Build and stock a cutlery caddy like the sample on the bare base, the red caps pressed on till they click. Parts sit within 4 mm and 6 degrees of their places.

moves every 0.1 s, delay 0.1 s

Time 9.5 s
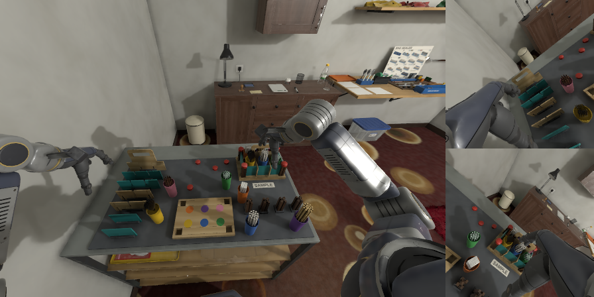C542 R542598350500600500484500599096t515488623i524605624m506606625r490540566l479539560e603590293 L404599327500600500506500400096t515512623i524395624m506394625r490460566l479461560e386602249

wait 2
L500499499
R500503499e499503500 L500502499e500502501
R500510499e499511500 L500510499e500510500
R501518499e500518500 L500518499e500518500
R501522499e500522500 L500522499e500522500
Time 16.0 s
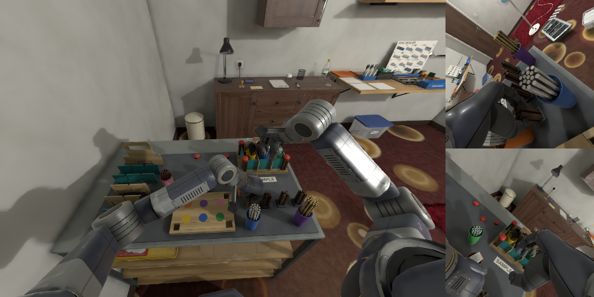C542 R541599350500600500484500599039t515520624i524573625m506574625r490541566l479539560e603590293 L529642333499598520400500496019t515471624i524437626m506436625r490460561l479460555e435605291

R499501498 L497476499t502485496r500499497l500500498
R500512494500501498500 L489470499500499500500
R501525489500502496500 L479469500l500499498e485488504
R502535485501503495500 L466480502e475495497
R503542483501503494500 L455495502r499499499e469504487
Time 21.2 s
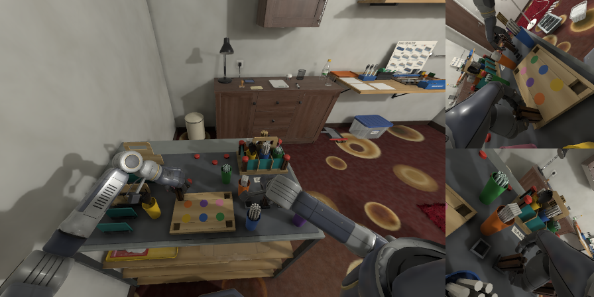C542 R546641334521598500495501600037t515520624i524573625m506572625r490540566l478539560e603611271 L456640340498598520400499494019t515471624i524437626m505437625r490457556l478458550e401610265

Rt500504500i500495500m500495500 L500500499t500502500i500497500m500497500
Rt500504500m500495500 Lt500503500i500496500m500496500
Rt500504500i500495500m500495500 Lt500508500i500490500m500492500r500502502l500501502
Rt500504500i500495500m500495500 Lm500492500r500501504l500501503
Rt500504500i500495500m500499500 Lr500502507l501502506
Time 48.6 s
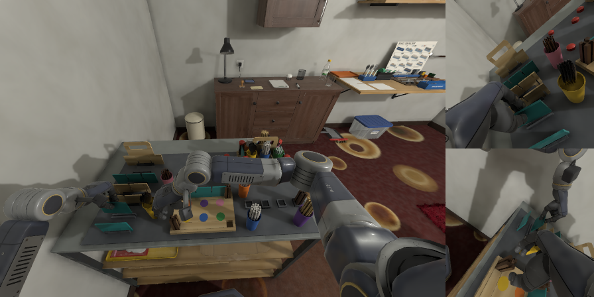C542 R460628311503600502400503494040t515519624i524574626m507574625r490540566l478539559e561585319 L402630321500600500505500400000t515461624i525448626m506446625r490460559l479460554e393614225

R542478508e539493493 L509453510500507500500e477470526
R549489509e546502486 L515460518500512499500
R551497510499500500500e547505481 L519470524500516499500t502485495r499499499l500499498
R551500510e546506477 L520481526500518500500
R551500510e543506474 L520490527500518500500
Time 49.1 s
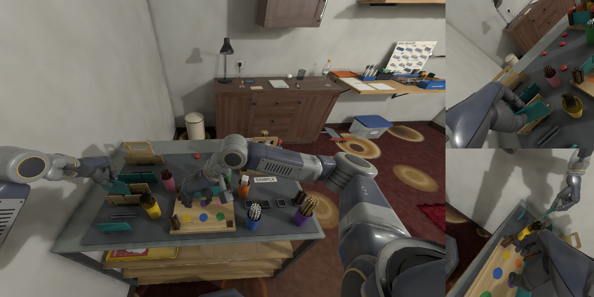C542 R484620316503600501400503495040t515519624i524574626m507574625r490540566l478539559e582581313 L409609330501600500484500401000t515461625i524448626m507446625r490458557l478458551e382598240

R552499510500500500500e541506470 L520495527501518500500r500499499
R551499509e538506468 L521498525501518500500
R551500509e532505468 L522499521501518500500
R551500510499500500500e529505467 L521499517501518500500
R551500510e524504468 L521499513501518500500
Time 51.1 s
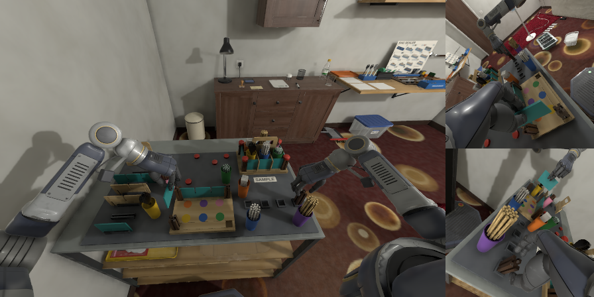C542 R582638336500600500400500495040t515519624i524574626m507574625r490540566l478539559e617590266 L457614326500600500400500494000t515461625i524448626m507446625r490457556l478458550e392594270

R499510499 L500511498
hold
hold
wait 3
R498499499 L499500499
L498500499
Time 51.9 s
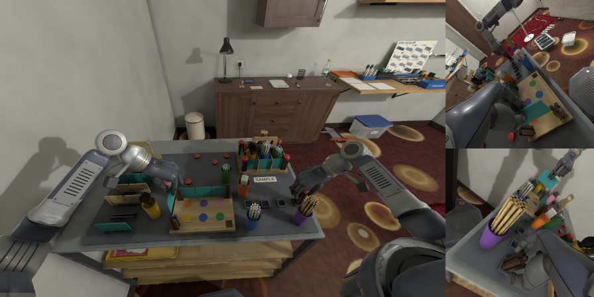C542 R582642336500600500400500495040t515519624i524574626m507574625r490540566l478539559e617593266 L457618325500600500400500495000t515461625i524447626m507446625r490457556l478458550e393597269

hold
R499499499
hold
hold
L500502498500498498500
L500505498499496496500
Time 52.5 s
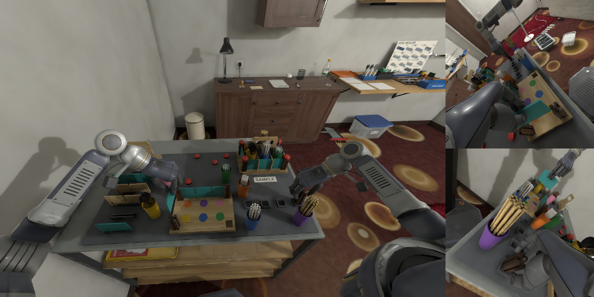C542 R581642336500600500400500495040t515519624i524574626m507574625r490540566l478539559e617593266 L457618325501600500400501494000t515461625i524447626m507446625r490457556l478458550e392597268

L499509498498497497500
L499512498499499498500
L500514498
L500514499
L499509499
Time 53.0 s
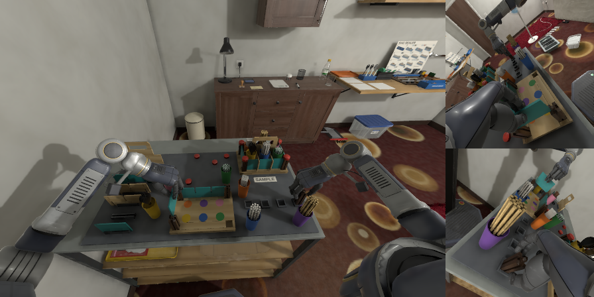C542 R581642336500600500400500495040t515519624i524574626m507574625r490540566l478539559e617593266 L457624325505600498401505491000t515461625i524447626m507446625r490457556l478458550e394602265

hold
hold
L499506499500499500500
L499514499
L499517499
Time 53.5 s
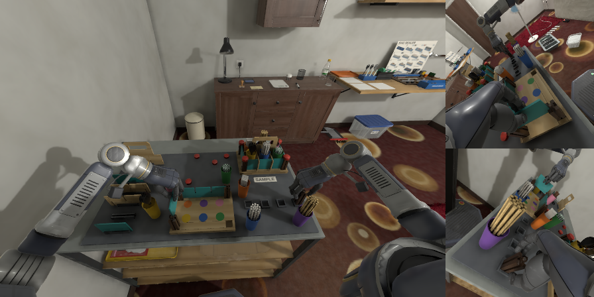C542 R581642336500600500400500495040t515519624i524574626m507574625r490540566l478539559e617593266 L457628325505600498401505490000t515461625i524447626m507446625r490457556l478458550e394604264

L499516499
L500516499
L500516499e502504496
L500516499e501503496
L499514499
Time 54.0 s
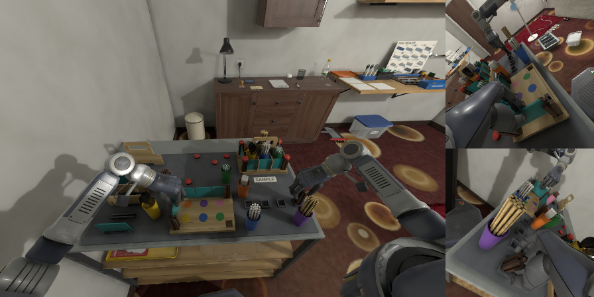C542 R581642336500600500400500495040t515519624i524574626m507574625r490540566l478539559e617593266 L457638325505600498401505490000t515461625i524447626m507446625r490457556l478458550e396608261

L499509499
hold
hold
Rt500505500i500495500m500496500 Lt502489496i498506497m499505497
Ri500494500m500495500 Lt501496499i499502499m500502499
Rt500505500i500494500 Lt500501500i500499500m500499500
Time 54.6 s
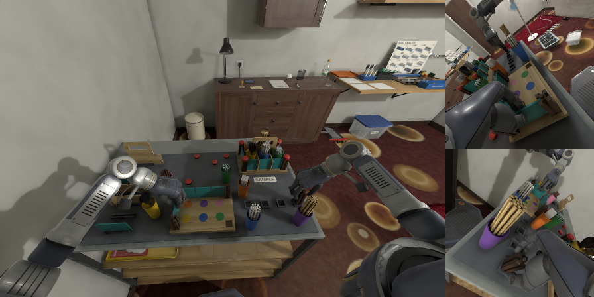C542 R581642336500600500400500495038t515520624i524573626m507573625r490540566l478539559e617593266 L457641325505600498401505490000t515461625i524447626m506446625r490457556l478458550e396610260

Rt500504500i500494500m500495500 Lt500502500i500498500m500498500
Rt500504500i500494500m500495500 Lt500503500i500497500m500497500
Rt500504500i500494500m500495500 Lt500504500i500496500m500496500
Rt500505500i500494500m500495500 Lt500510500i500489500m500490500r500502503l500502504
Rt500500499i500498499m500495500 Lt500508499m500492500r500501503l500501503
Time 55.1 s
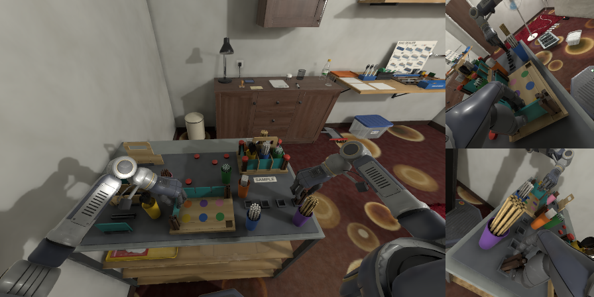C542 R581642336500600500400500495023t515527625i524564626m507565625r490540566l478539559e617593266 L457641325505600498401505490006t515464625i524444626m506443625r490457556l478458550e396610260

Rm500495500 Lr500502506l501502506
Rt501507498i499495498m500499499r500500499 Lt500501500r500501503l501501502
Rt501514498i499493499m499498499r500500497l501500498 Li500500499l501502503
Rt502518496i499492499m499496498 Lr500500502l501501503
Ri499491498m499495498r500500497l501500497
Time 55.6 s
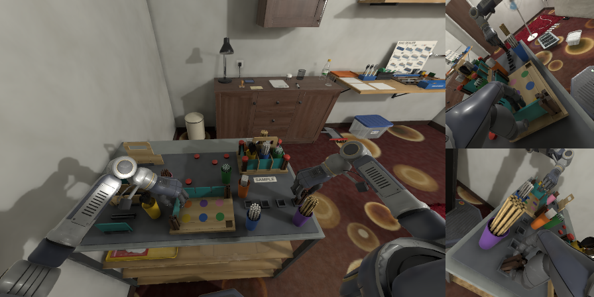C542 R581642336500600500400500495020t515527624i524562625m507563625r490540565l479539559e617593266 L457641325505600498401505490022t515472624i524434626m506435625r490459561l479461556e396610260

Ri498490497m500493497r500500497 Lr500500502l500500502
R500497499t501514496l500500498 L499497499r500500502l500500501
R500486499r500500497l500500498 L499486499r500500502l500500501
R498474499 L498473500500499500500
R493463500r499500497l500501498 L493463504500494500500r500501501
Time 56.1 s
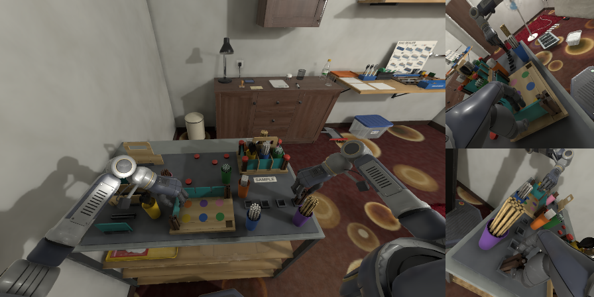C542 R581640336500600500400500495019t515529624i524562626m507563625r491540561l479539555e617592266 L456638325505600498401505490022t515472625i524435625m506435625r490459565l479461559e396609260

R485459501e504483509 L486459508500489500500r500501501
R469469502r500501498l500501498e501487513 L480466511500486501500
R455483503e496495517 L477477513500483501500
R449493504e492500521 L475486514500482500500
R448498504r499501499l500501499e490502522 L475492514500482500500
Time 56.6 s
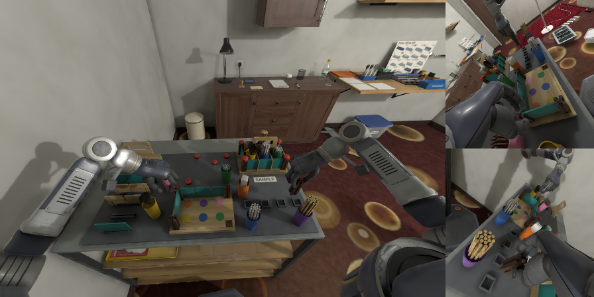C542 R569623338500600500400500495019t514529624i524562626m507563625r490541558l478541552e618586272 L449620331504600499405504469022t515472625i524435625m506435625r490460566l479461559e391601263

R447500500e489503522 L476496514500481501500
R448500495e489503520 L476498514500481501500
R449499488r500501499l500500499e490504516 L476499514500482501500
R450499482e490504514 L476499514500482501500
R454500476e492502512 L476499515500482501500
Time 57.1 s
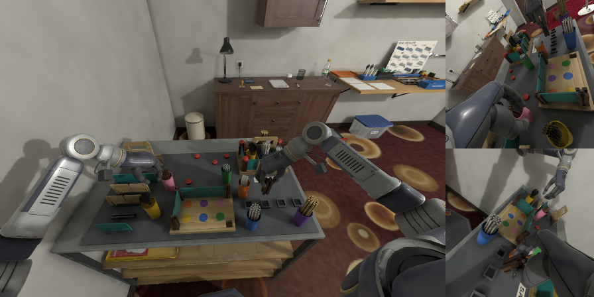C542 R540623337501600500400501495019t514529624i524562626m507563625r490542557l478542551e612587283 L435618339503600500422502438022t515472625i524435625m506435625r490460566l479461559e389600259

R457500471 L476500515500482501500
R459499467 L477499514500482501500e496495499
R461500466500501501500 L477499514500482501500e496494499
R464508467 L476500514500482501500
R469517471 L477500514500482501500
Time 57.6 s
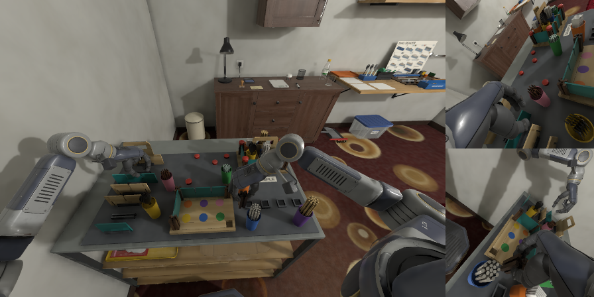C542 R517623321501600500400501495019t514529624i524562626m507563625r490542556l478541551e608588289 L422618348502600500447501415022t515472625i524435625m506435625r490460566l479461559e387597258

R481524481 L477500515501482501500
R492526491 L477502515501482501500
R498517496e499506497 L477506514500481501500
Re500499500 L478511514500482501500
L479520514500483501500
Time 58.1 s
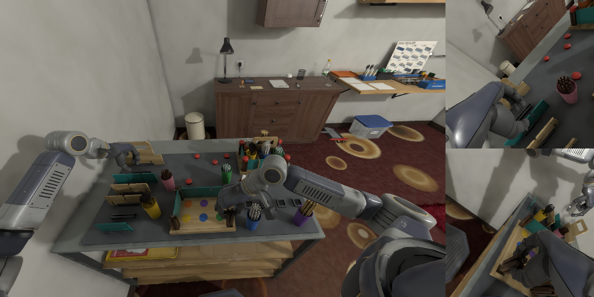C542 R507634313500600500400500495019t514529624i524562626m507563625r490542556l478541551e604594290 L409620356501600500480500402022t515472625i524435625m506435625r490460566l479461559e387596260

L480530512500484501500
L485537508500489501500e507512500
L492540504500494500500e507514497
L498535501501497500500e508514497
L501527499e507511497
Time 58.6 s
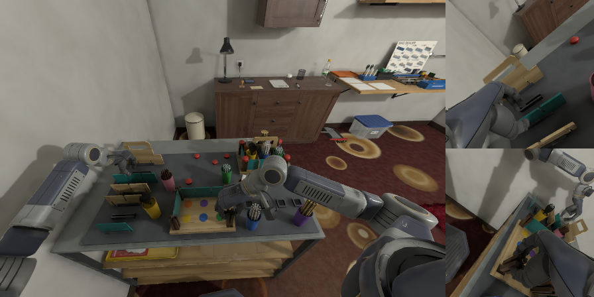C542 R507634313500600500400500496019t514529624i524562626m507563625r490542556l478541551e604594289 L400637362500600500504499400022t515472625i524435625m506435625r490460566l479461559e390601260

L500514499
L500504499
hold
L501499499
hold
hold
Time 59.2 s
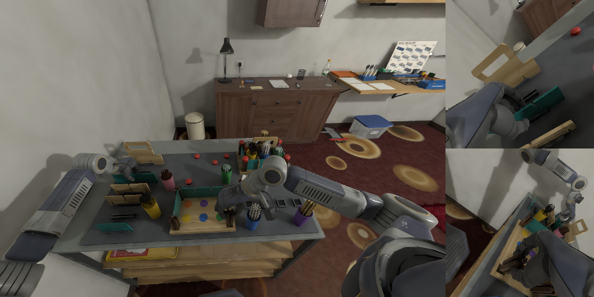C542 R507634313500600500400500496019t514529624i524562626m507563625r490542556l478541551e604594289 L400645362500600500505500400022t515472625i524435625m506435625r490460566l479461559e392604259

L501499499
R501500499
L501499499
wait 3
R500502499500500499500
R500504499500501498500
R499505499499501498500
R499505499499501498500
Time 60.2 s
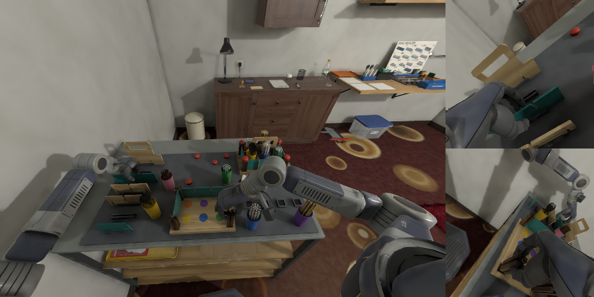C542 R507636313501600500400501496019t514529624i524562626m507563625r490542556l478541551e604594290 L400645362500600500505500400022t515472625i524435625m506435625r490460566l479461559e392605259

R500506499
R501505499t503514497m499493497r500501500
R501505499
R500505499
R500505499 L501499499
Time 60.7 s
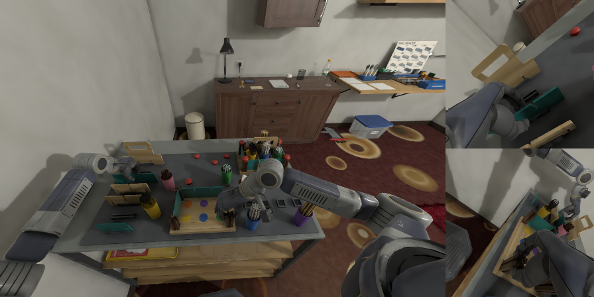C542 R507639313503600499400503497019t515528625i524562626m506562625r490543556l478541551e603595290 L400645362500600500505500400022t515472625i524435625m506435625r490460566l479461559e392605259

R500505499
R500505499
hold
R501502499
hold
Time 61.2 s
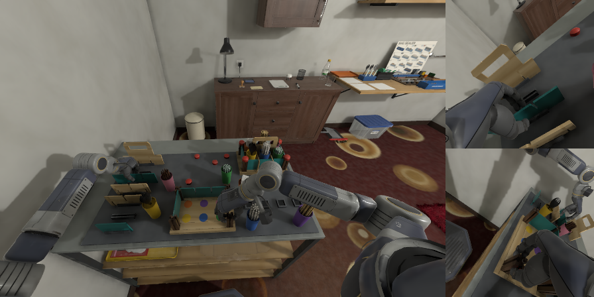C542 R507641313503600499400503497019t515528625i524562626m506562625r490543556l478541551e603596290 L400645362500600500505500400022t515472625i524435625m506435625r490460566l479461559e392605259

Rt501515496
R500500499
hold
R501500499
hold
R500499499
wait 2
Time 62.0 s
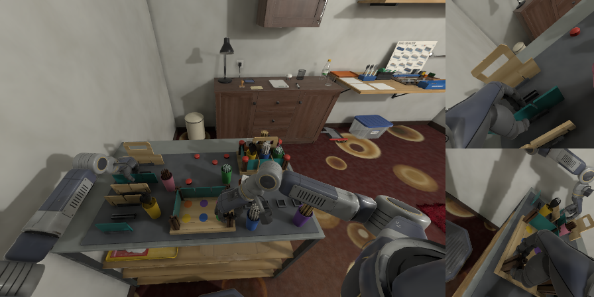C542 R507641313503600498400503497019t515528625i524562626m506562625r490543556l478541551e603596290 L400645362500600500505500400022t515472625i524435625m506435625r490460566l479461559e392605259

hold
Rt501514496m500495498 Lt500499500
Rt500507499i500496499m500497499 Lt500495500i500504500m500505500
Rt500499500i500501500m500501500 Lt500495500
R501500499t500498500i500502500m500502500 Lt500495500
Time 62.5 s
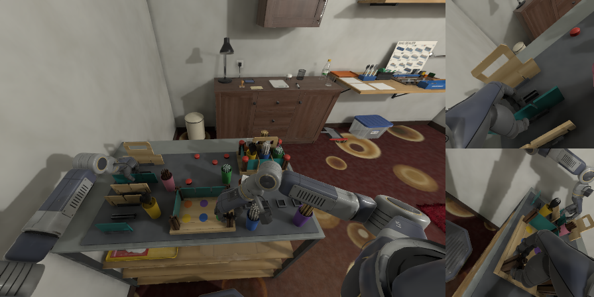C542 R507641313503600499400503497019t514527625i524562626m506562625r490543556l478541551e603596290 L400644362500600500505500400017t515469625i524437625m506437625r490460566l479461559e392605259

Rt500498500i500503500m500503500 Lt500495500i500504500m500505500
Rt500497500i500504500m500504500 Lt500495500m500505500
Rt501493500i500510500m500508500r500499502l500499502 Lt500495500i500504500m500505500
Ri500510499m500509500r500497504l500499503 Lt500495500i500504500m500505500
Rr500498506l501497504 Lt500495500i500504500m500505500
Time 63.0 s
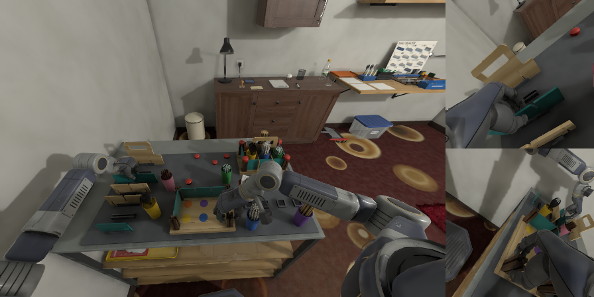C542 R507641313503600499400503497033t515522625i524570626m506569625r490542557l478541552e603596289 L400645362500600500505500400004t515462625i524442625m506444625r490460566l479461559e392605259

Rr500500504l501499505 Lt499500500i500504501m499500500
Rr500500503 Li500504500m500499499
Rr500500502l501500503 Lt500498499m500502499
Rr500500502l500500502 Lt501490497i499502498m500505498r500500499
Rr500500502l500500502 Lt501484495i498504498m499507498r500500497l500499498
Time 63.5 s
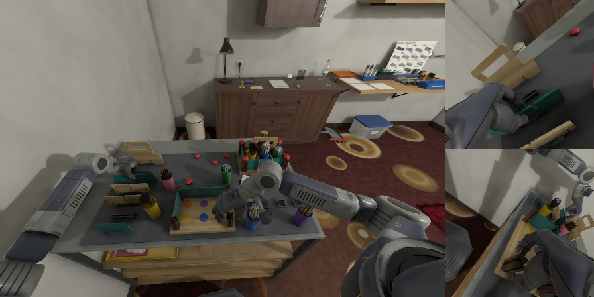C542 R507641313503600499400503497041t515519625i524575625m506574625r490541563l479539558e603596289 L400644362500600500505500400002t515462625i524446626m507445625r490460566l479461559e392604259

Rr500500502 Lt502481494i498506498m499508497l501500497
Lt502483494i498507497r500500497l501499497
Rr500499501 Lt502485494m500509496r500500497l501499497
R500492499 L500491499r500500497
R500481499 L500477499r500500497l500500498
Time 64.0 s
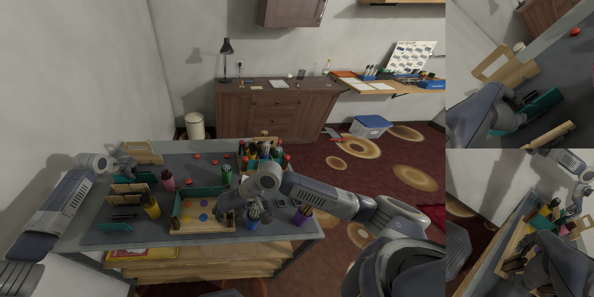C542 R507641313503600498400503497041t515519625i524575625m506574625r490540566l478539559e603596289 L400644362500600500505500400000t515460625i523445625m507446626r490460562l479460555e392604259

R500469502 L501463499r500500497l500500498
R499460506500502500500 L501454499
R497465517500506500500e495480517 L504450499r500499498l500499498e491476511
R494477532500510500500e491483518 L508450498e491474511
R492488543500513501500e487489518 L517455496
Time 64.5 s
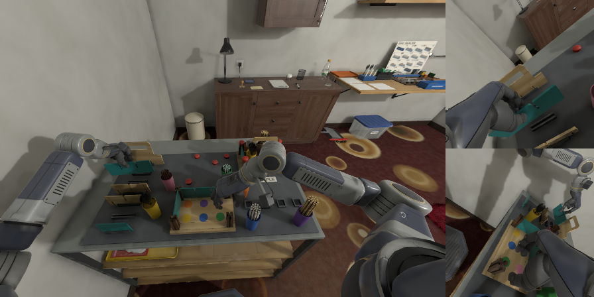C542 R506624319503600499400503503041t515519625i524575625m506574625r490540566l478539559e602589295 L401622362500600501505501400000t515460624i523445625m507446626r491460558l479460552e388597262

R491495548501514501500e485493517 L529462494r499499499l500499499
R491499549501515500500e483494517 L540473491
R491500548501515500500e482494517 L548484489
R491500548501515501500e481494516 L552493487m498509495r500499499
R491499548501515501500e479494516 L553497487
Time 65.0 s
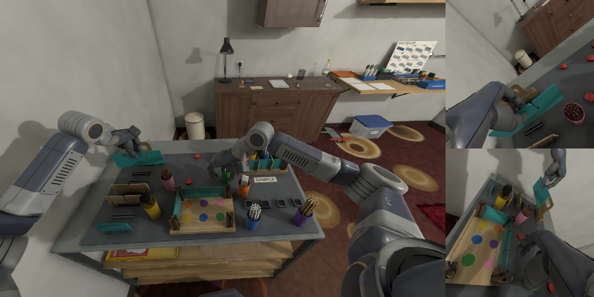C542 R500622345502600498405503530041t515519625i524575625m506574625r490540566l478539559e594584305 L421607358500600501505501400000t515460624i523445625m507446626r490459557l478458551e388589268

R491499549502515500500e477494516 L552499484
R491500549502514500500e475494516 L551500481
R490500548502514500500e473492516 L549500477
R491501548501515500500i500499500e471492515 L547499473
R491504547501515501500e469495513 L544499468
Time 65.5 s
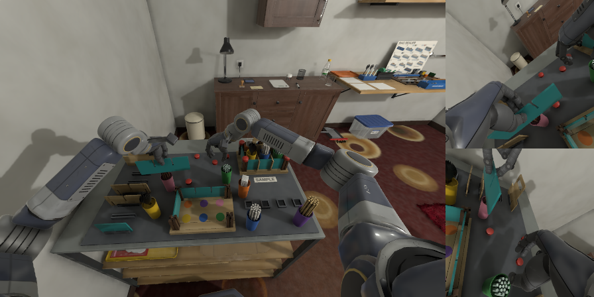C542 R495622372501600499416502555041t515519625i524575625m506574625r490540566l478539559e581580313 L448607348500600501505501400000t515460624i523445625m505447625r490458556l478458551e394590275

R491510544502514501500e467499511 L541499465
R493520538502512500500e468503508 L538499462
R495531529501509500500e471508505 L536500459
R497538519501506500500 L535500458e515491517
R499541510 L534499458e512475521
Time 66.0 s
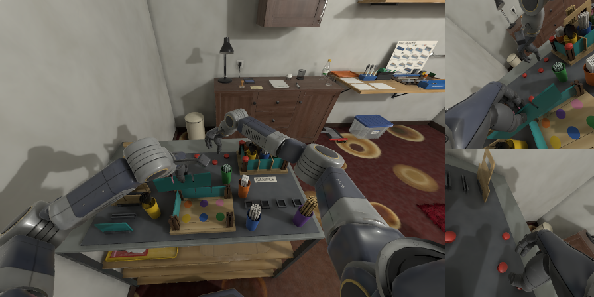C542 R491632393500600499430501572040t515519625i524574625m506574625r490540566l478539559e565579319 L470607328500600501505501400000t515460624i523445625m505447625r490458556l478458551e402591283

R500538503501501500500 L530505462t501485495i499507498r500499499e511470520
R501531499501501500500 L525516468e510476515
R501518498 L517523478e506483509
R500507498 L508525489e500494502
R500501499 L502518496
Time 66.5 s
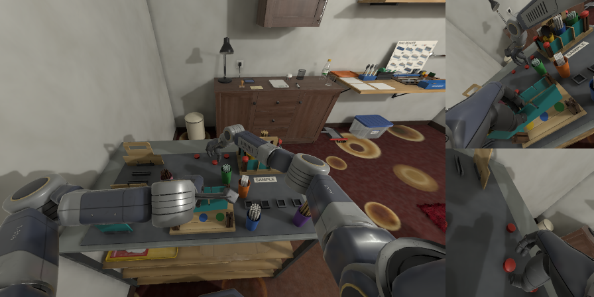C542 R490648395500600500432500573040t515519625i524574625m506574625r490540566l478539559e559587318 L483614311500600501505501400000t515460625i524445626m505447625r490457556l478458551e407578292

L500507499499500500500
hold
hold
L500500499
hold
hold
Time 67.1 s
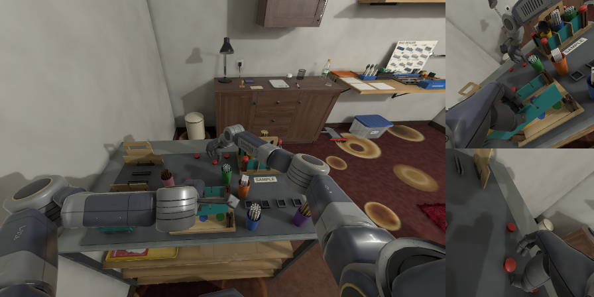C542 R491648395500600500432500573040t515519625i524574625m506574625r490540566l478539559e559587317 L483618311500600499505499400000t515460625i524445626m505447625r490457556l478458551e407579292

R500499498 L500499499
hold
R500499498
Lt500485495
hold
R500501498t500499499i500502500m500502500 L500500499501501500500
R500507498 L500500499502503499500
R501514498 L499502498502505499500
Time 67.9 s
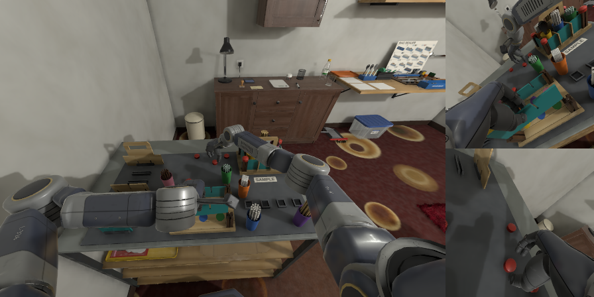C542 R490648395500600500432500573041t515519625i524574625m506575625r490540566l478539559e559587317 L483618311500600500504500400000t515460625i524445626m505447625r490457556l478458551e407579291

R500516498t500499500 L499504498502506499500
R500514498 L500507499502505499500
R500508499 L500509499
L500511498
L501512499
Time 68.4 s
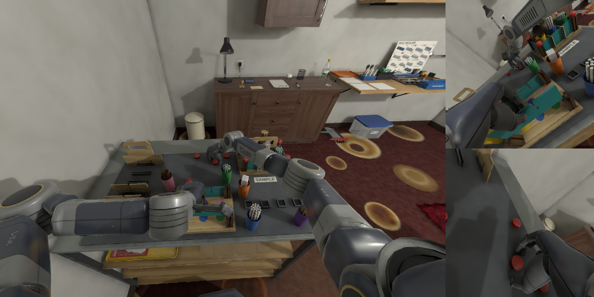C542 R491656395500600500432500573044t515517624i524576625m506576625r490540566l478539559e557591316 L483621311501600503496503400000t515460625i524445626m505447625r490457556l478458551e403581288

L500511499
hold
L500501499
hold
hold
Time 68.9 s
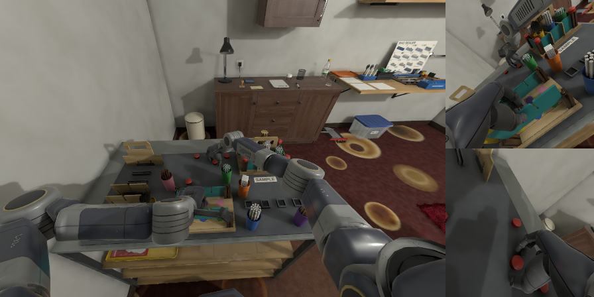C542 R490656395500600500432500573044t515517624i524576625m506576625r490540566l478539559e556591316 L483625311502600503496503400000t515460625i524445626m505447625r490457556l478458551e403583287

L501506499
L501513500500499500500e501502499
L500516500
L500516499
L500516498
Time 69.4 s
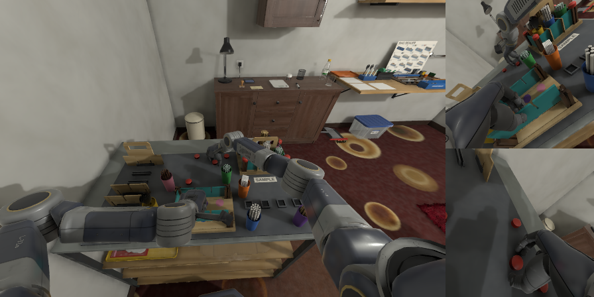C542 R490656395500600500432500573044t515517624i524576625m506576625r490540566l478539559e556591316 L483631311502600503497503400000t515460625i524445626m505447625r490457556l478458551e403585286

L501516498
L501516499
L500514499
L500508499i498508497
L500502499
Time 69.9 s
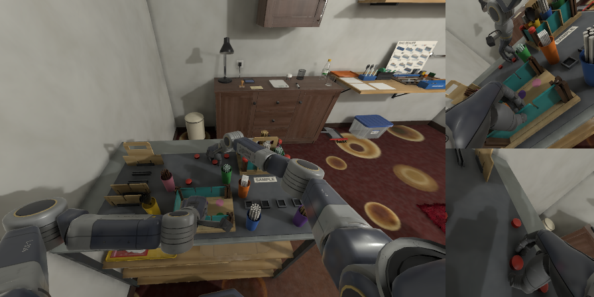C542 R490656395500600500432500573044t515517624i524576625m506576625r490540566l478539559e556591316 L483640311502600503497503400000t515460625i524445626m505447625r490457556l478458551e402589284

hold
hold
Rt500505500i500496500m500495500 Lt500493498i499504499m500505498
Lt501500500i501500500m500501500
Ri500496500 Lt500501500i500498500m500498500
Rt500504500i500496500m500495500 L500500499t500502500i500497500m500497500
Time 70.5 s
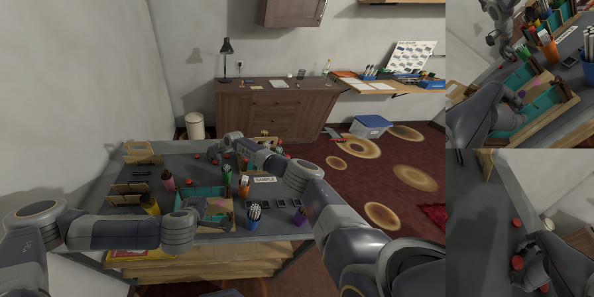C542 R490656395500600500432500573036t515521624i524572625m506572625r490540566l478539559e556591316 L483640311502600503497503400001t515462625i524445626m505446626r490457556l478458551e402590284

Ri500496500 Lt500503500i500496500m500496500
Rt500503500i500496500m500495500 Lt500508500i500493500m500492500r500501502l500501501
Rt500504500i500496500m500495500 Lt500510499i500492500m500491500r500503503l500502504
Ri500496500m500495500 Lt500507499m501493500r500502506l500501503
Rt500499500i500496500m501500500 Lr500501504l501501505
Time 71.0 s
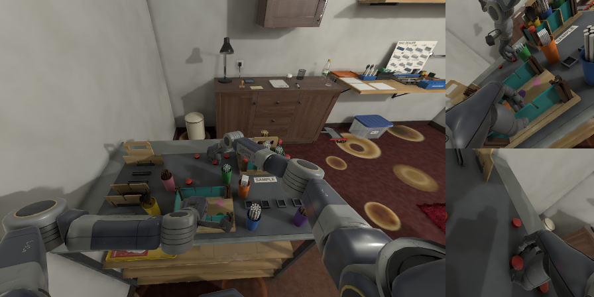C542 R490656395500600500432500573026t515525624i524567625m506566625r490540566l478539559e556591316 L483640311502600503497503400019t515470625i524436626m505437625r490459558l478460553e402590284

Ri500496500m500501500
Rt500501500i500501500m500499500 Lr500500502l500500503
Rt501510498i499499499m500495498 Lr500500502l500500502
Rt501516497i499496499m500493498r500500497l501500497 Lr500500502l500500502
Rt501512498 Lr500500502
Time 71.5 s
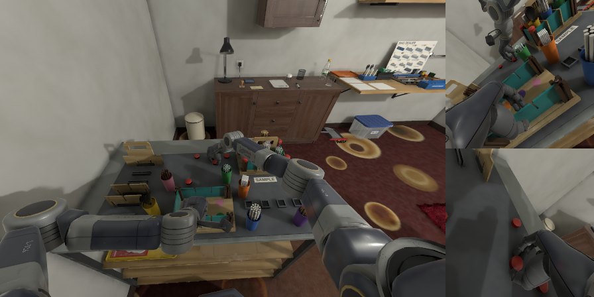C542 R490656395500600500432500573024t515526624i524565625m506565625r490540566l478539559e556591316 L483640311502600503497503400022t515472624i524434626m506435626r490460563l478460558e402590284

Rt500512497i499493498m500493497r500500497 Lr500500502
Rr500500497l501501498 Lr500500502
R500493498t500512497l501501498 L500492499e500493503
R500481498t501514497m499493498r500500497l500500498 L499479499
R500468498t501514496i499495499r500500497l500500498 L494467499
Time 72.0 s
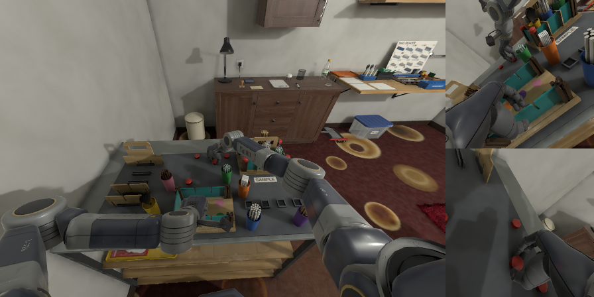C542 R490654395500600500432500573023t515526624i524564625m507565625r490540561l479540555e557590316 L483638311502600503497503400022t515472624i524434626m506435626r490460566l478460559e402588284

R499458497l500500498 L486460498
R495455491t502515496r500501498l500501498e510479505 L475462498499499501500e479479489
R490457483i499493498m500492497r500501498l500501498e511479505 L463470497e467480473
R484465474 L454481497499499500500e460486456
R479475465t501516495i499491497m500491496r499501499l500501499 L449491496499498500500e458492443
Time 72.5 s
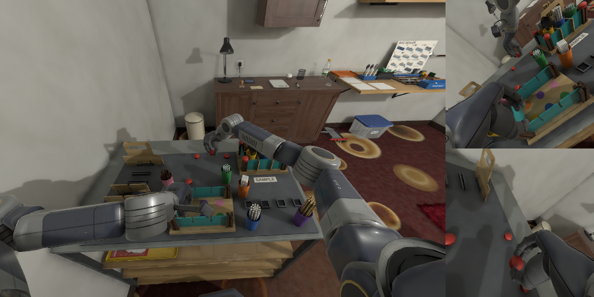C542 R487632390500600500432500573023t516527624i524565625m506565625r491541557l479541552e563581319 L469619311501600502498502400022t515472624i524434626m506435626r490460566l478460559e392579279

R476485460t501517495 L448497496e464496435
R474494458r499501499 L448499496500499500500e472497430
R473498457r500502499 L447500497500498501500e479496430
R473500456 L447500497499498501500e487496433
R474500456500501500500 L448500497e495495439
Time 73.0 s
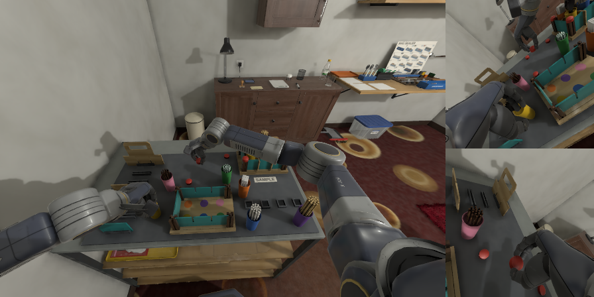C542 R473627368500600500432500573022t515527624i524564625m506565625r490542556l478542551e565578319 L441618309500600501501501400022t515472624i524434626m506435626r490460566l478460559e375576244

R474500457 L448500497499498500500e499495444
R474500457 L449502496e504496452
R475500458 L451507496500499501500e506498459
R479502464 L457517497500499501500
R485505475 L465528497
